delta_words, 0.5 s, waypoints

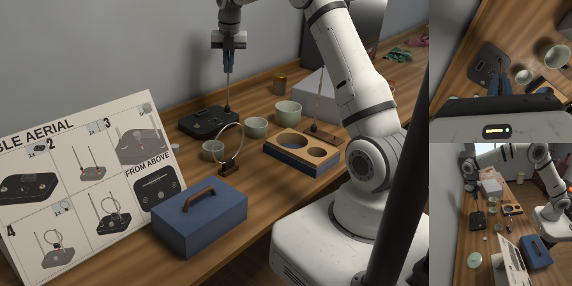R 46 455 1222, 0 100 1, 100 0 -6, 7. Camera 652, 0 52 85, 100 0 0

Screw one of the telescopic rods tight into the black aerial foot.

R down 1 tipnear 1 cw 66 tipleft 1 close 7
